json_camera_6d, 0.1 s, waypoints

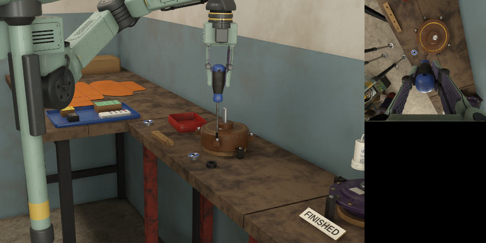R 96 -114 1296, -2 97 26, 100 1 3, 31. Base. Camera 1282, 0 -96 -28
{"arm": {"position": [0.096, -0.114, 1.296], "rotation": [-0.031, -0.258, 0.966, 0.999, 0.008, 0.034], "gripper": 0.031}, "base": [0.000, 0.000, 0.000]}

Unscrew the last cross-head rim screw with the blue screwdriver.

{"arm": {"position": [0.097, -0.114, 1.295], "rotation": [0.595, -0.201, 0.778, 0.803, 0.186, -0.567], "gripper": 0.022}, "base": [0.000, 0.000, 0.000]}
